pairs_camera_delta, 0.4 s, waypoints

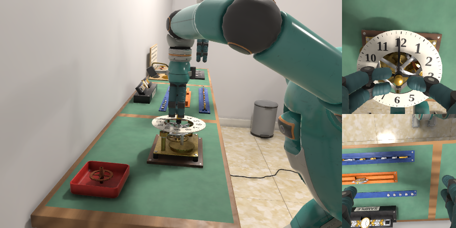R 116 -223 1224, -5 95 29, -8 29 -95, 126, tips 0 -75 146, 12 74 147, -12 74 147. L 17 5 850, -4 96 26, 8 -26 96, 20, tips 0 19 129, 12 -18 130, -12 -18 130. Base. Camera 355, 5 -95 -30

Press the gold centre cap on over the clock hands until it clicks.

R: position x=+0 y=+0 z=+0 | L: position x=+3 y=+0 z=-21 rotation rx=+1.8 ry=-0.1 rz=+0.6 grip=+1 thumb thumb_x=+0 thumb_y=+0 thumb_z=+0 index index_x=+0 index_y=+0 index_z=+0 middle middle_x=+0 middle_y=+0 middle_z=+0 | base forward=+0 left=+0 turn_left=+0.0
